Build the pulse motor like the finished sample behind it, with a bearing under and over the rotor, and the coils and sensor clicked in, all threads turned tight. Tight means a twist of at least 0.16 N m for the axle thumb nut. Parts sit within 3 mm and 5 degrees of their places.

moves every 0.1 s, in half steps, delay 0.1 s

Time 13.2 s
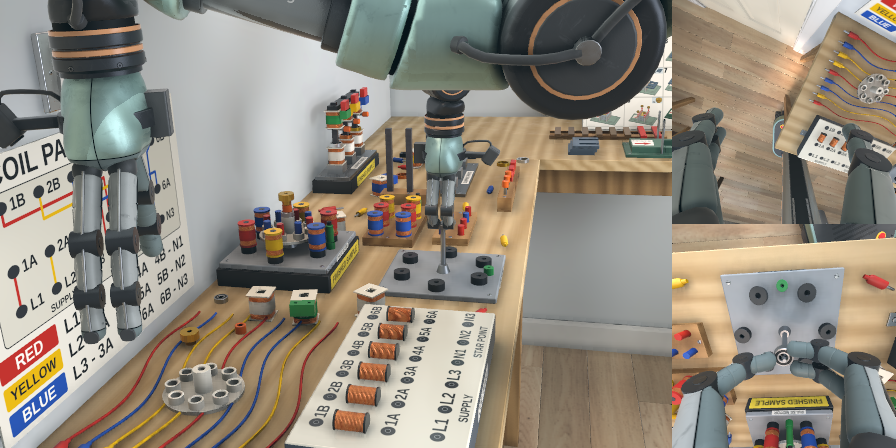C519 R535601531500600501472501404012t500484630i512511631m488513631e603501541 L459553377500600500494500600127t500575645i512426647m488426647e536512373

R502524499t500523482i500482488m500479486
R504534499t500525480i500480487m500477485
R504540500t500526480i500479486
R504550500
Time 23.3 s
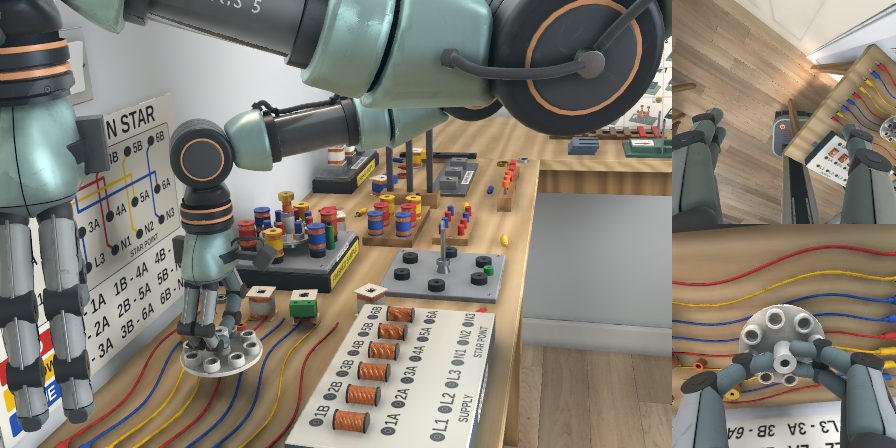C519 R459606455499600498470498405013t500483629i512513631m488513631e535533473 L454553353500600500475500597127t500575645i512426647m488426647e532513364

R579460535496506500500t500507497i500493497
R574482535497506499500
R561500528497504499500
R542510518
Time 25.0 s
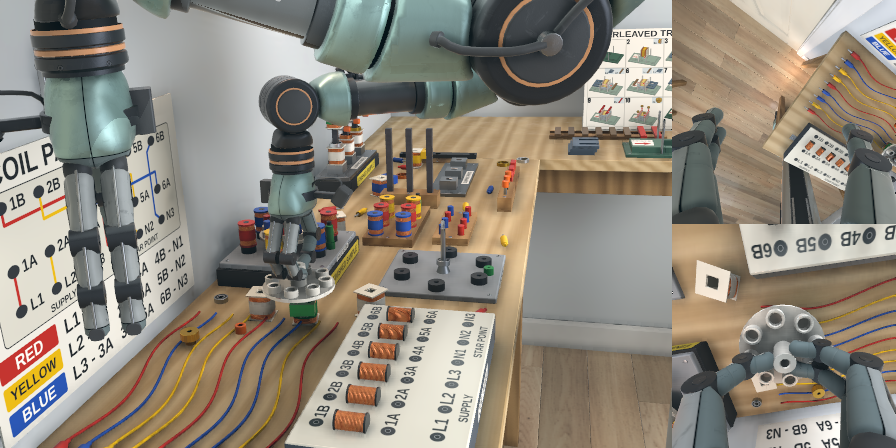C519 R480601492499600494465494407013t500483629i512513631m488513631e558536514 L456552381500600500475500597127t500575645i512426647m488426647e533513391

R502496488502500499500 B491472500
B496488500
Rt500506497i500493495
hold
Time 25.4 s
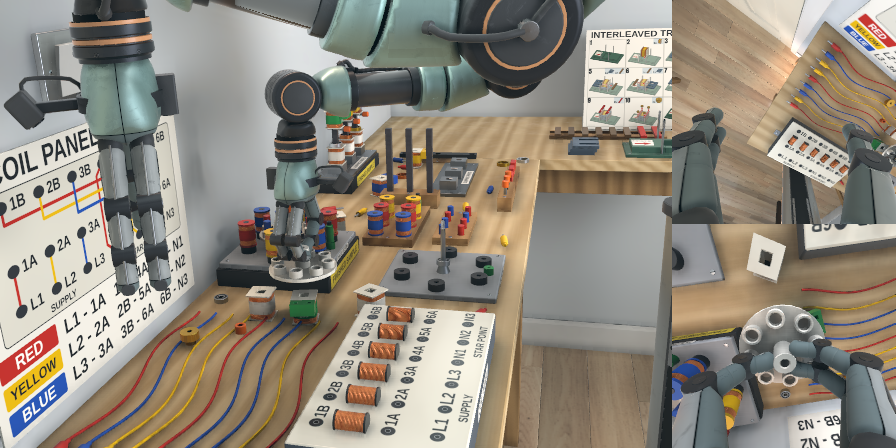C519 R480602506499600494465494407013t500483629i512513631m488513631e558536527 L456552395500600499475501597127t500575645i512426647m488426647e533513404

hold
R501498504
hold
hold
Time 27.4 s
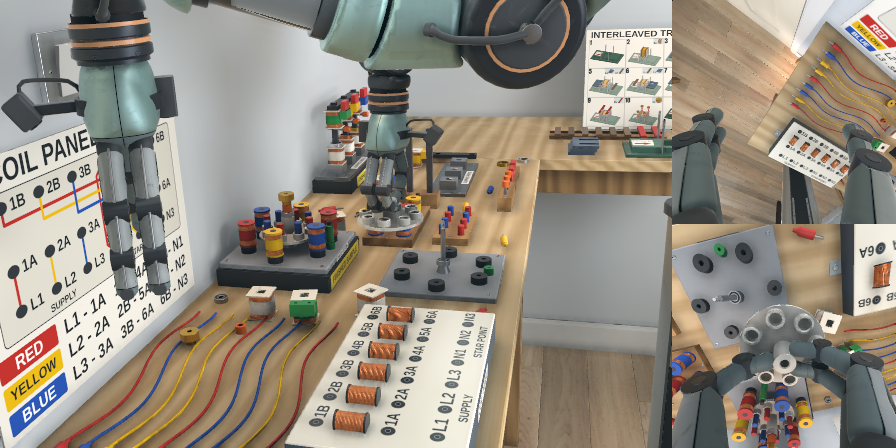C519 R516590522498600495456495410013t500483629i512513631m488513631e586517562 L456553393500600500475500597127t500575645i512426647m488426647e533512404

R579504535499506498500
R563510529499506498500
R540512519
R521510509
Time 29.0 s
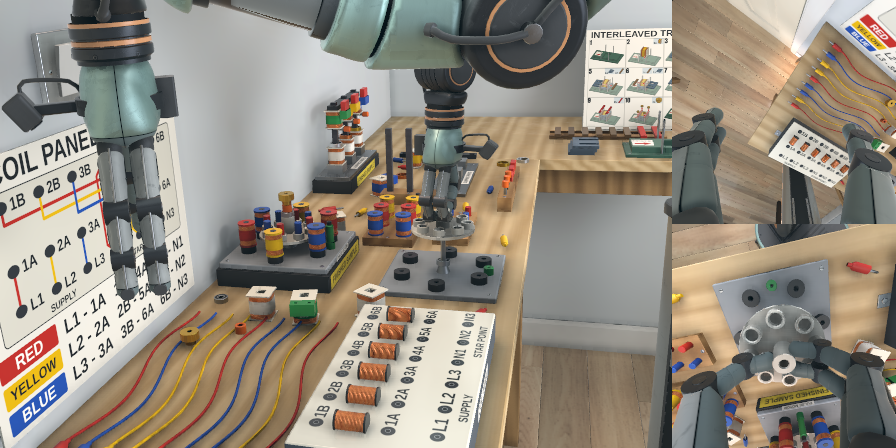C519 R535599531497600496459495409013t500483629i512513630m488512631e597504570 L456553393500600500475500597127t500575645i512426647m488426647e533512404

R502538499
R502538499
R502532499
R504520499
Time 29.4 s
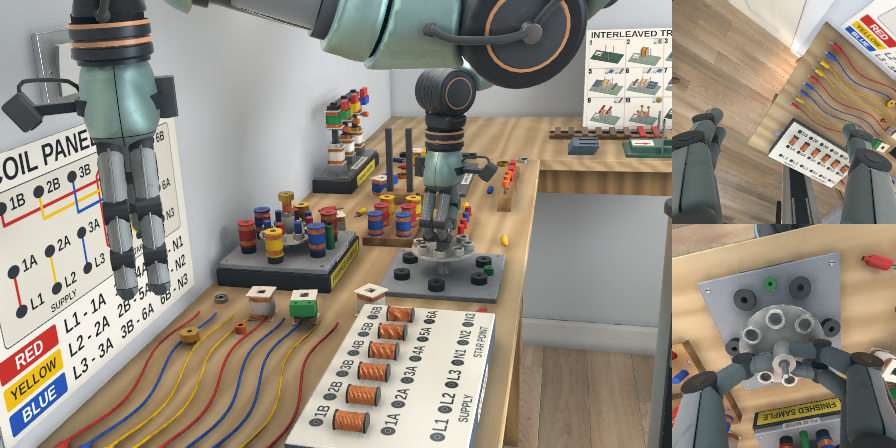C519 R535608531497600496459495409013t500483629i512513630m488512631e599510562 L456553393500600500475500597127t500575645i512426647m488426647e533512404

R502510499
hold
hold
Rt500503499i500497498m500496498
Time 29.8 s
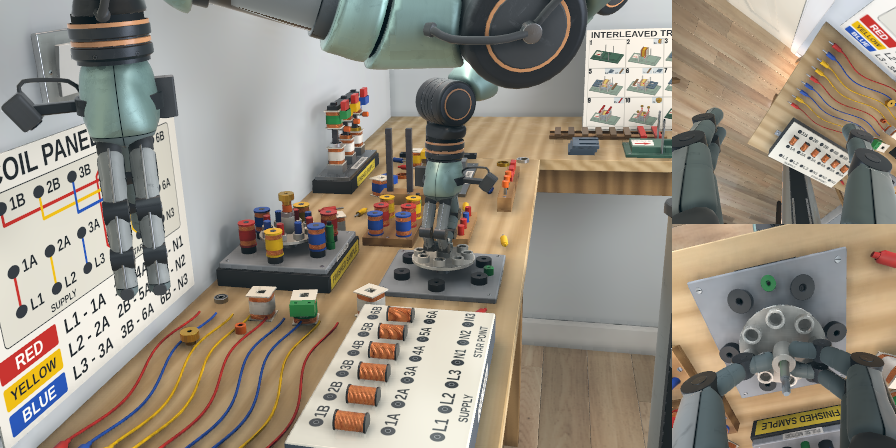C519 R535611531497600496459495409013t500483629i512513630m488512631e599512560 L456553393500600500475500597127t500575645i512426647m488426647e533512404

Rt500500499i500499500m500499500
Rt500498500i500502500m500502500
Rt500497500i500503500m500503500
R502498499t500496500i500505500m500505500
Rt500493500i500509500m500509500
Rt500496500m500508500
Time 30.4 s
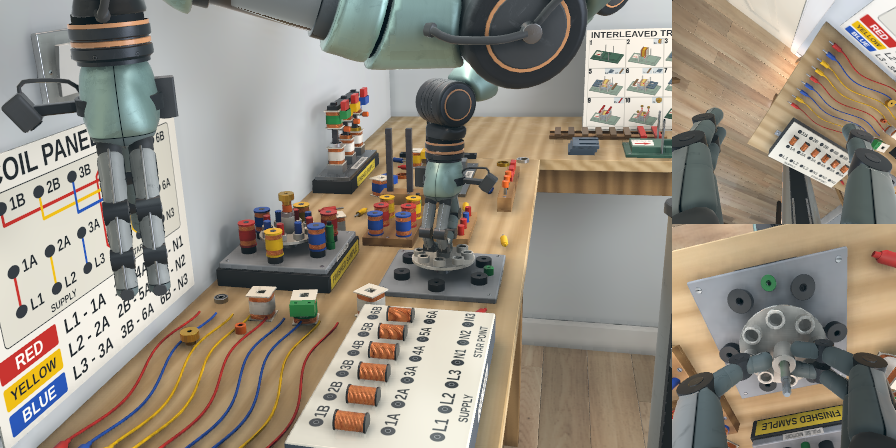C519 R535611531497600496459495409019t500480629i512515630m488515631e599512560 L456553393500600500475500597127t500575645i512426647m488426647e533512404

hold
hold
hold
hold
hold
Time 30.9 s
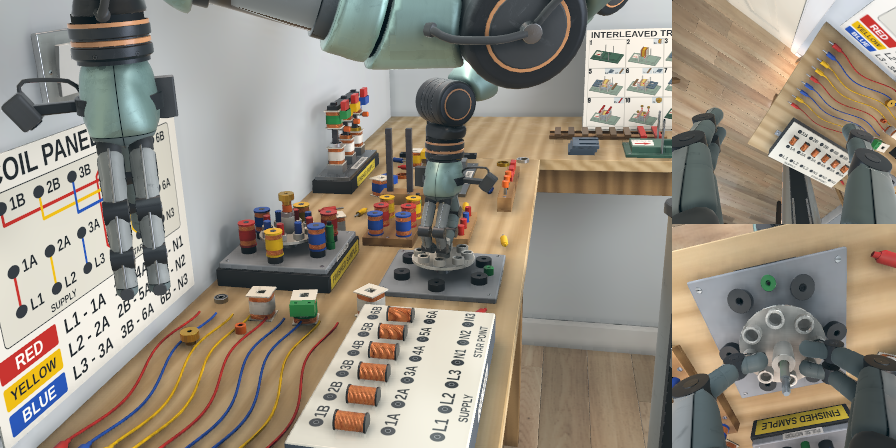C519 R535611531497600496459495409030t500475629i512523630m488523631e599512560 L456553393500600500475500597127t500575645i512426647m488426647e533512404

R502494499
R502488499
R497474497502496499500
R489458494503494501500
R471450488503490501500
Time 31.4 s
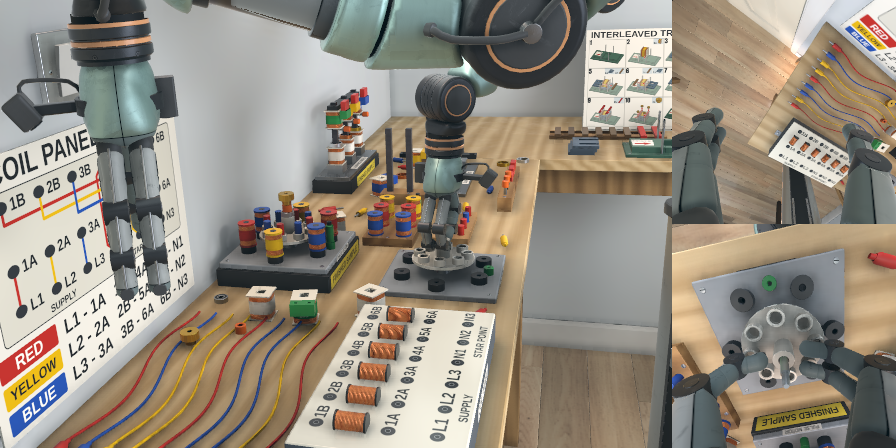C519 R534608531498600496460496409030t500476629i512523630m488523631e599511562 L456553393500600500475500597127t500575645i512426647m488426647e533512404

R451452479504486500500
R430464470504486500500
R414480463504486500500
R404492459504484500500
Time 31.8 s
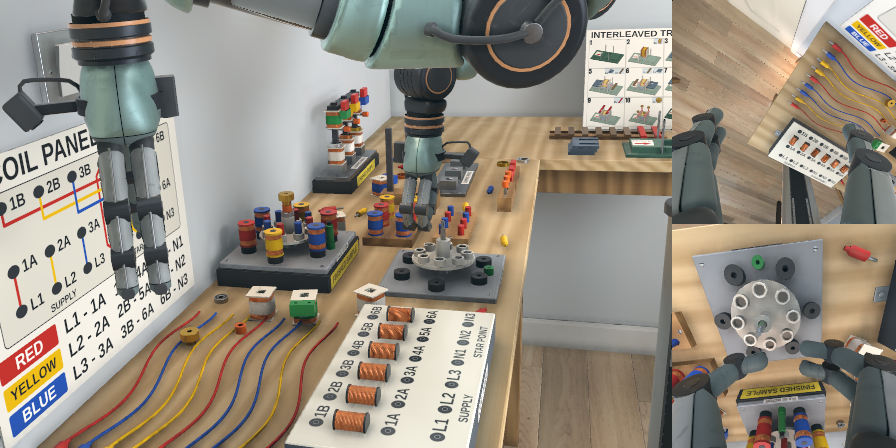C519 R525599527497600499468498405030t500476629i512523630m488523631e594514561 L456553393500600500475500597127t500575645i512426647m488426647e533512404

R401496458506484500500
R403498463507484501500
R401498468505484502500
R399498478505484502500
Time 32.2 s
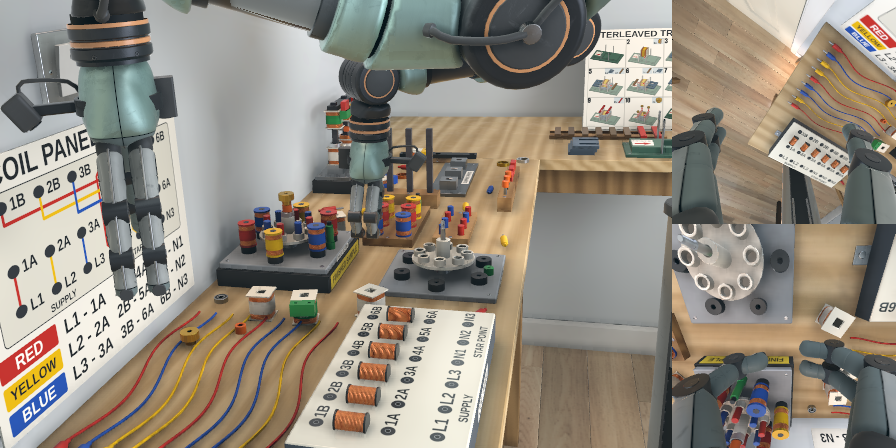C519 R503598519497600502479502402030t500476629i512523630m488523631e580530544 L456553393500600500475500597127t500575645i512426647m488426647e533512404

R398498491505484502500
R394498499505484502500
R394498504505484502500
R399500506505484502500
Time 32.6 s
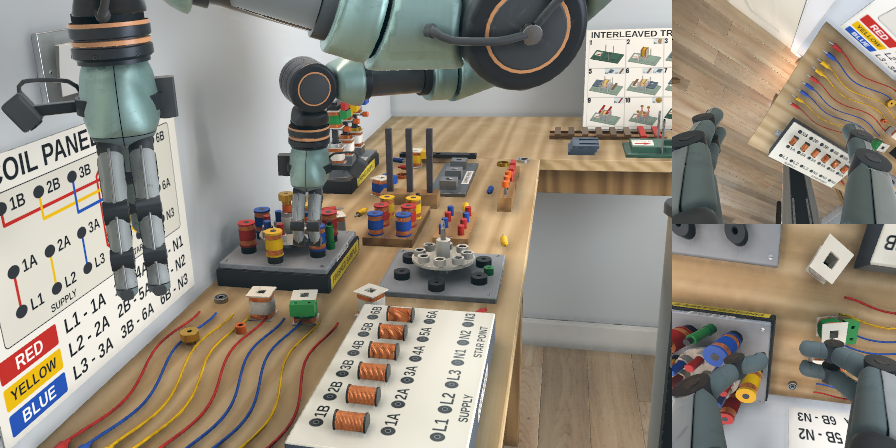C519 R481599516496600505491505401030t500476629i512523630m488523631e560535534 L456553393500600500475500597127t500575645i512426647m488426647e533513404

R402506507503484503500
R410522506503484503500
R416540506506484504500
R435554504506484504500
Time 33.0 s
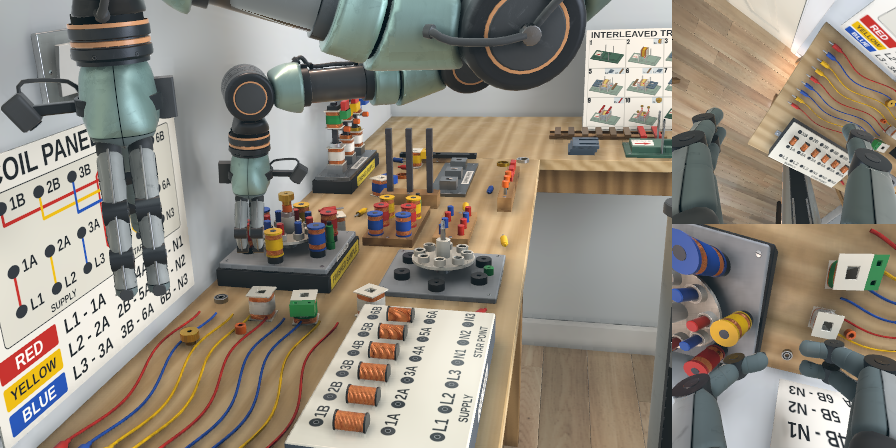C519 R459601518494600508503508400030t500476629i512523630m488523631e541533528 L456553393500600500475500597127t500575645i512426647m488426647e533513404

R449562503504486505500
R467558503503488503500
R486538501503492503500
R496520500
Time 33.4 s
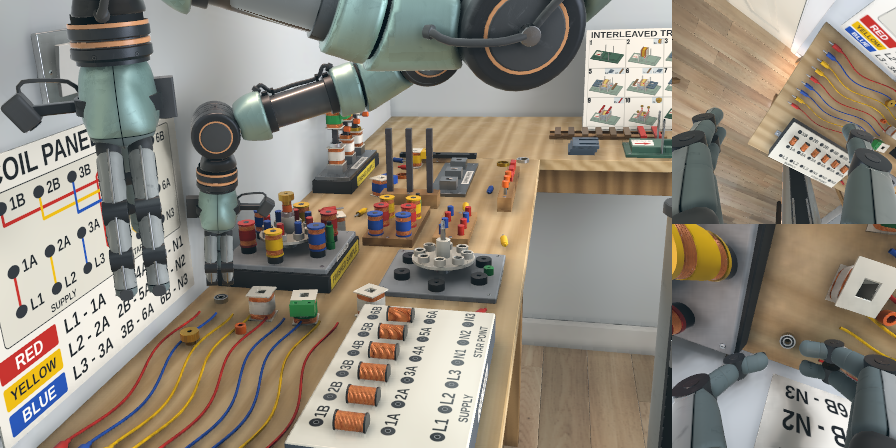C519 R447614519492599510513511401030t500476629i512523630m488523631e527529522 L456553393500600500475500597127t500575645i512426647m488426647e533513404

R502506499
hold
hold
hold
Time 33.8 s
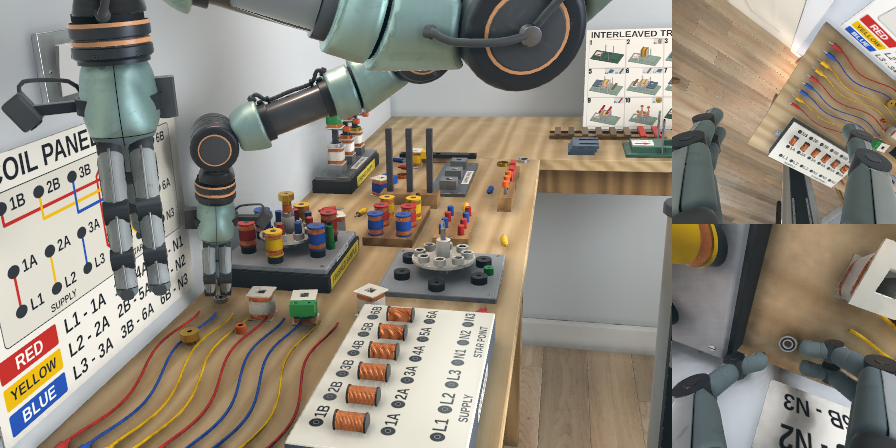C519 R446617519490599511515512402030t500476629i512523630m488523631e525528521 L456553393500600500475500597127t500575645i512426647m488426647e533513404

R504504499t500502500m500499500
R504510499498498501500t500505499i500498500m500497499
R503514497t500502499i500499500m500499499
R506516498500500500500t500504499i500497500m500497499
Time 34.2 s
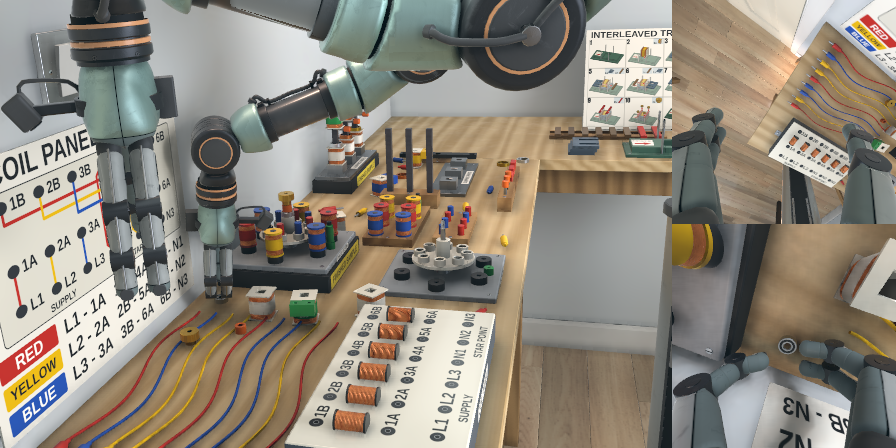C519 R446618518490599510515512402028t500477629i512523630m488522631e525528520 L456553393500600500475500597127t500575645i512426647m488426647e533513404

R503512497t500506497i500495498m500495498
R502508499t500507497i500495498m500495498
Rt500497502i500500501m500501501
Rt500495503
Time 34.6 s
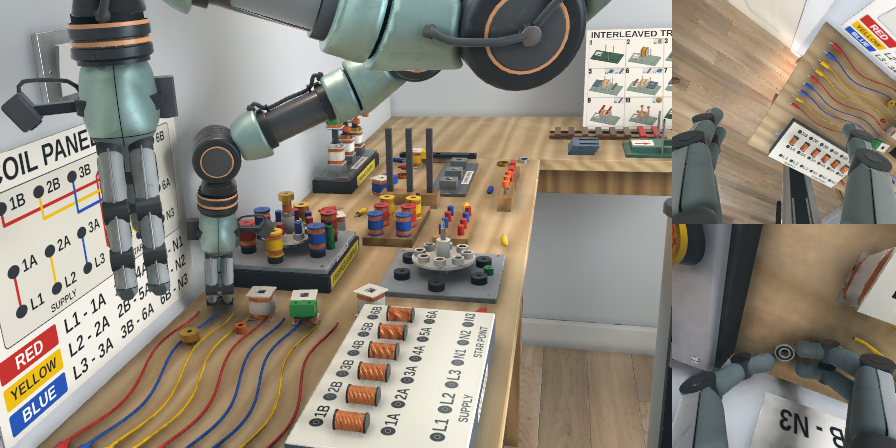C519 R446621518490599510515512402017t500483627i512518629m488518629e523527519 L456553393500600500475500597127t500575645i512426647m488426647e533513404

Ri500503502
hold
Rt500505500i500496500m500496500
Rt500506500i500495500
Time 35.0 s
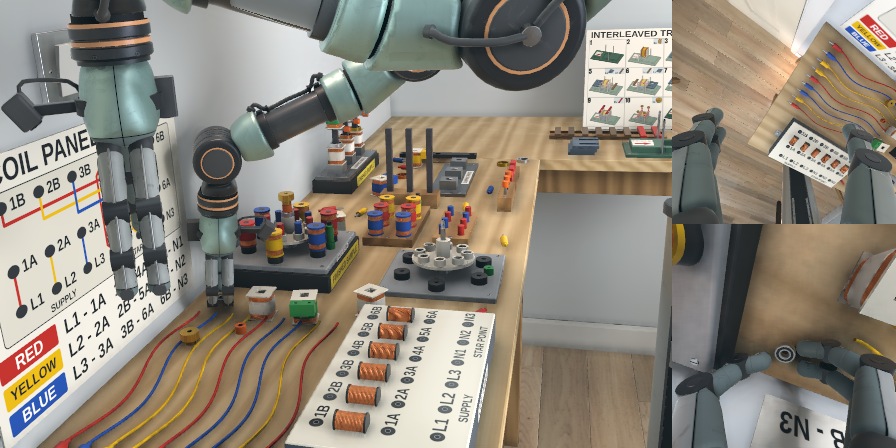C519 R446621518490599510515512402024t500479630i512520631m488520630e523527519 L456553393500600500475500597127t500575645i512426647m488426647e533513404

Ri500495500m500495500
Rt500503500i500495500m500495500
Rt500503500i500495500m500495500
Ri500495500m500495500
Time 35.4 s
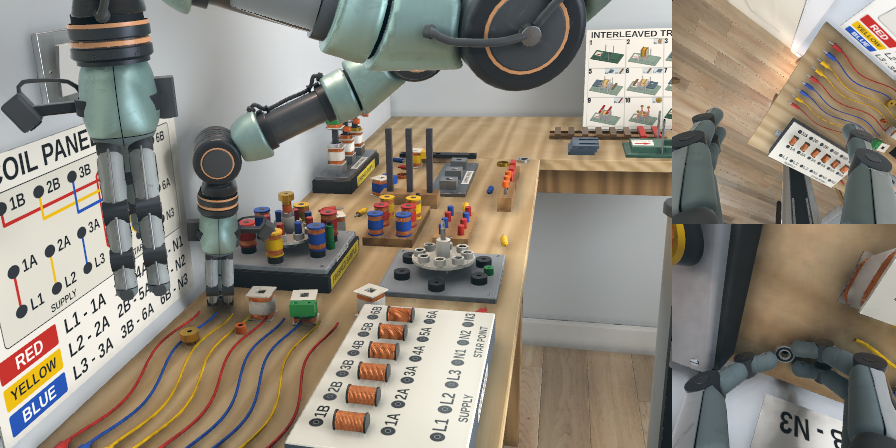C519 R446621518490599510515512402013t500485630i512514631m488514630e523527519 L456553393500600500475500597127t500575645i512426647m488426647e533513404

Rt500503500i500495500m500495500
Rt500504500i500495500m500495500
Rt500504500i500495500m500495500
Rt500504500i500495500m500495500
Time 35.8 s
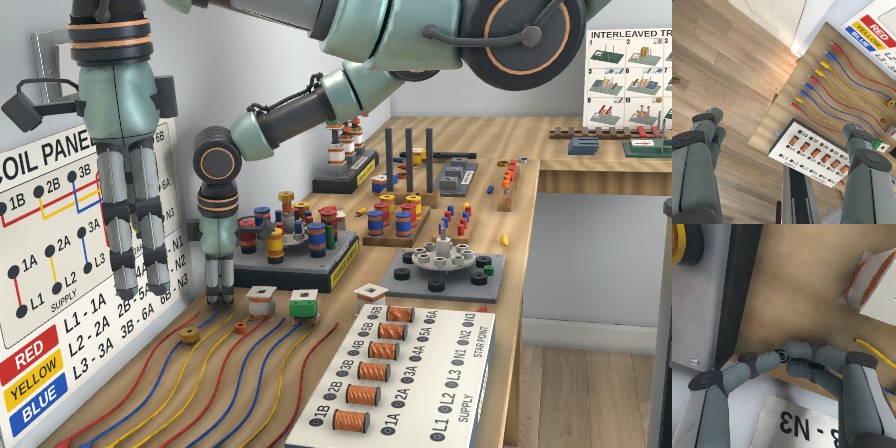C519 R446621518490599510515512402003t500489630i512509631m488509630e523527519 L456553393500600500475500597127t500575645i512426647m488426647e533513404

Rt500500499i500499499m500499500
Rt500503498i500497498m500498499
Rt500503498i500497498m500498499
R504490499t500504498m500497498
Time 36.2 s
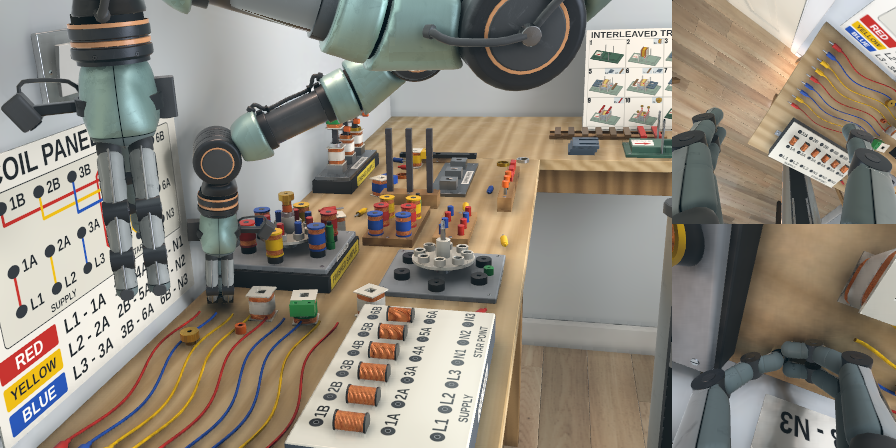C519 R446621518490599510515512402000t500491629i512505630m488505630e523527519 L456553393500600500475500597127t500575645i512426647m488426647e533513404

R506478500i500497499
R518458501t500503499i500497499m500497499
R529440503500502500500
R543428504
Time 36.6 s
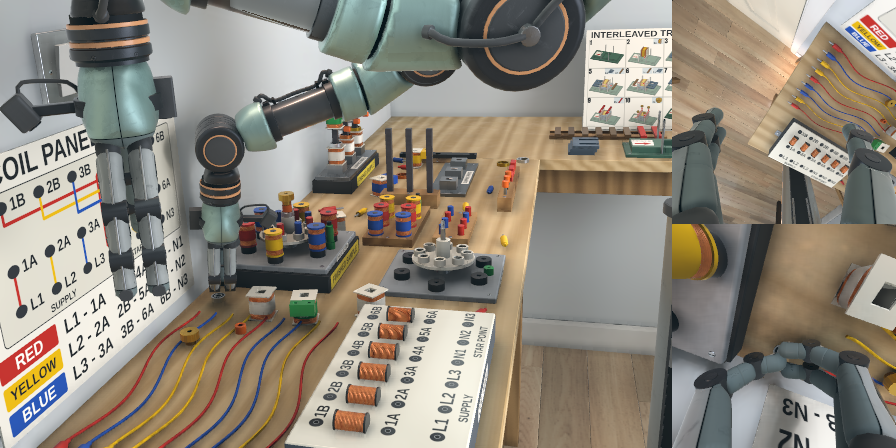C519 R448615519490599510515512402000t500494628i512503629m488503629e528529521 L456553393500600500475500597127t500575645i512426647m488426647e533513404

R554418506500502500500t500501500i500499500m500499500
R562420510500502500500t500500501i500500501m500500501
R568428509500504500500
R577446510i500499500m500499500
